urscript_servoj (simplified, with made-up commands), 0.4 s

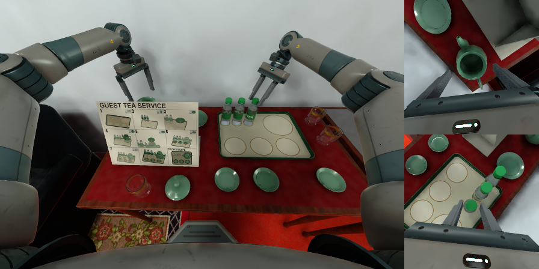R joints 89 35 -84 58 -70 98 -95, 714 -296 166, -21 35 -91, 86 50 0, 52. L joints 96 35 -93 64 -85 92 -92, 754 296 189, 0 0 -100, -85 53 0, 128. Torso joints 650. Base. Head 0 50. Camera 134 -27 593, 64 1 -77, 0 -100 -2
right: servoj([1.5613, 0.6167, -1.4654, 1.0074, -1.2297, 1.7046, -1.6653])
right: rq_move(152)
left: servoj([1.6794, 0.6045, -1.6219, 1.1194, -1.4815, 1.6075, -1.6113])
left: rq_move(0)
set_torso([0.650])
set_base([0.000, 0.000, 0.0000])
set_head([-0.0011, 0.8721])

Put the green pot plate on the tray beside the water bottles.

right: servoj([1.6380, 0.5998, -1.4644, 1.0862, -1.2351, 1.6758, -1.3470])
left: servoj([1.6792, 0.6050, -1.6218, 1.1192, -1.4814, 1.6074, -1.6121])
